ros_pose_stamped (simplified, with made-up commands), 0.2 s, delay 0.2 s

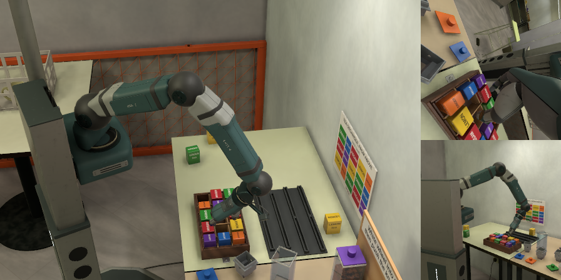R 351 -297 124, 21 40 -89, -97 22 -13, 36, tips 15 12 124, 15 81 125, 6 43 69. Base. Camera -216 -1348 1356, 36 71 -60, 89 -46 -2
pose: {position: {x: 0.3508, y: -0.2967, z: 0.1240}, orientation: {x: -0.619, y: 0.750, z: 0.089, w: 0.214}}
gripper: {position: 0.0356}
thumb: {thumb_x: 0.0148, thumb_y: 0.0117, thumb_z: 0.1244}
index: {index_x: 0.0149, index_y: 0.0811, index_z: 0.1250}
middle: {middle_x: 0.0063, middle_y: 0.0434, middle_z: 0.0694}
base: {forward: 0.0000, left: 0.0000, turn_left: 0.000}

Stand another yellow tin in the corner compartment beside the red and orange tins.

pose: {position: {x: 0.3816, y: -0.2273, z: 0.1288}, orientation: {x: -0.790, y: 0.529, z: 0.059, w: 0.304}}
gripper: {position: 0.0323}
thumb: {thumb_x: 0.0147, thumb_y: 0.0135, thumb_z: 0.1245}
index: {index_x: 0.0149, index_y: 0.0793, index_z: 0.1251}
middle: {middle_x: 0.0063, middle_y: 0.0438, middle_z: 0.0739}
